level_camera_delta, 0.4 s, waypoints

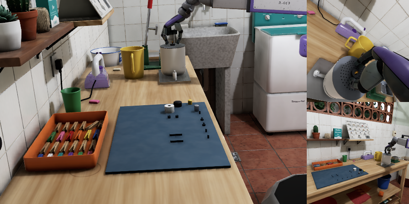R 74 329 1897, 0 100 -2, -98 1 20, 38, tips 15 21 122, 23 74 123, 6 74 123, -9 31 78, -18 32 70. Base. Camera 513, -2 32 95, 100 6 0

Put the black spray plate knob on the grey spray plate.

R500492429500479500505t500497500i500503500m500502500r500499499l501501500 B500500500
